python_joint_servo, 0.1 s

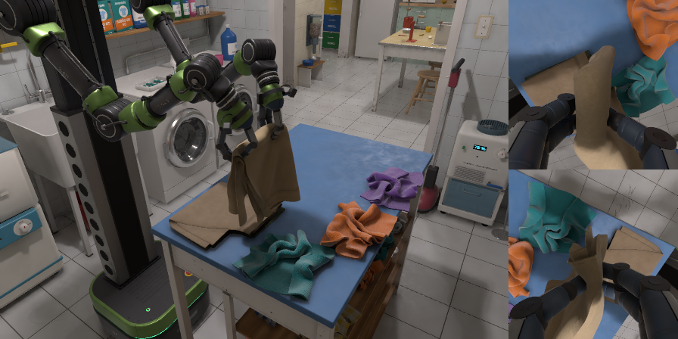R joints -11 35 90 11 -86 165, 685 -79 1174, 0 -1 -100, -87 -49 0, 3, tips 0 -11 142, 12 10 144, -12 10 144. L joints -11 35 89 11 -86 165, 688 84 1175, 0 0 -100, 88 -48 0, 2, tips 0 11 142, 12 -9 144, -12 -9 144. Torso joints 780. Base. Camera 1229 -746 1638, -51 70 -51, 82 58 -3
right.servo_j([-0.199, 0.610, 1.564, 0.193, -1.500, 2.882])
right.gripper.move(0.003)
right.move_thumb(0.000, -0.011, 0.142)
right.move_index(0.012, 0.010, 0.144)
right.move_middle(-0.012, 0.010, 0.144)
left.servo_j([-0.189, 0.614, 1.560, 0.198, -1.496, 2.880])
left.gripper.move(0.002)
left.move_thumb(0.000, 0.011, 0.142)
left.move_index(0.012, -0.009, 0.144)
left.move_middle(-0.012, -0.009, 0.144)
torso.move(0.780)
base.move(0.000, 0.000, 0.000)

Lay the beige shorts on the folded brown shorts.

right.servo_j([-0.196, 0.596, 1.531, 0.199, -1.455, 2.866])
right.gripper.move(0.000)
right.move_thumb(0.000, 0.013, 0.128)
right.move_index(0.012, -0.008, 0.135)
right.move_middle(-0.012, -0.010, 0.135)
left.servo_j([-0.189, 0.597, 1.529, 0.197, -1.449, 2.875])
left.gripper.move(0.000)
left.move_thumb(0.000, -0.013, 0.129)
left.move_index(0.012, 0.010, 0.135)
left.move_middle(-0.012, 0.010, 0.135)
